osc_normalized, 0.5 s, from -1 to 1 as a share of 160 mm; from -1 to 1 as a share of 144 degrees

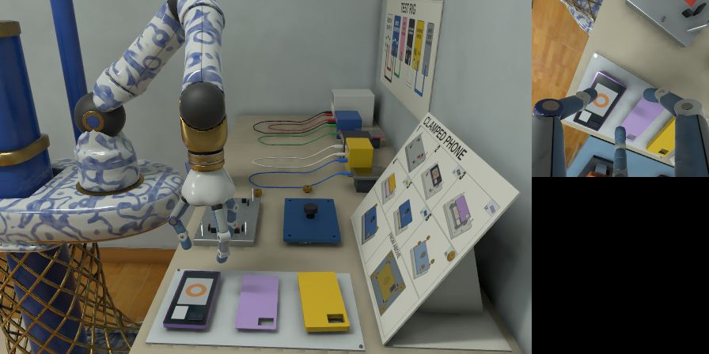R 362 -295 90, 0 0 -100, 100 0 0, 74, tips 0 -45 146, 39 23 146, -39 23 146. Base. Camera 500 -982 505, -5 92 -38, 100 5 -1

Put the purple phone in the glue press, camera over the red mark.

[-0.014, -0.200, 0.060, -0.001, -0.001, 0.000, -0.58, 0.000, -0.114, 0.000, 0.099, 0.057, 0.000, -0.096, 0.058, 0.000, 0.000, 0.000, 0.000]
